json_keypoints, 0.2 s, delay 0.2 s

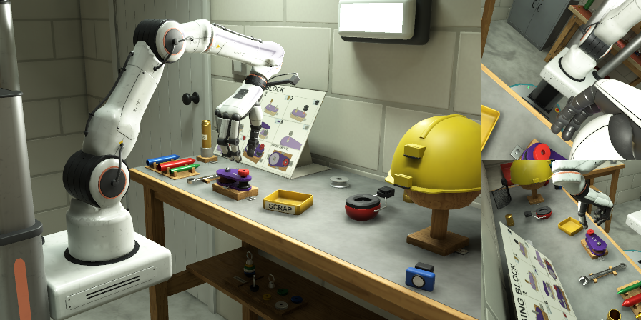R 535 33 130, 0 -1 -100, -100 -8 0, 41, tips 21 35 176, 33 98 178, 9 98 178, -14 57 94, -30 55 85. Base. Camera -511 -1127 533, 64 72 -26, 74 -67 -1
{"arm": {"points": [534.9, 34.0, 250.4, 565.3, 35.4, 130.3, 504.1, 30.5, 130.4], "thumb": [21.3, 35.1, 176.2], "index": [33.3, 97.9, 178.5], "middle": [8.9, 97.7, 177.8], "ring": [-13.9, 57.3, 93.8], "little": [-30.0, 55.4, 84.7]}, "base": [0.0, 0.0, 0.000]}

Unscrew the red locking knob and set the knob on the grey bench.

{"arm": {"points": [538.0, 27.1, 237.4, 566.7, 16.9, 117.4, 508.9, 38.5, 117.5], "thumb": [21.4, 34.8, 176.2], "index": [33.9, 98.0, 178.3], "middle": [8.9, 98.0, 177.8], "ring": [-14.1, 57.0, 94.3], "little": [-30.3, 55.4, 85.2]}, "base": [-0.1, -0.1, 0.000]}
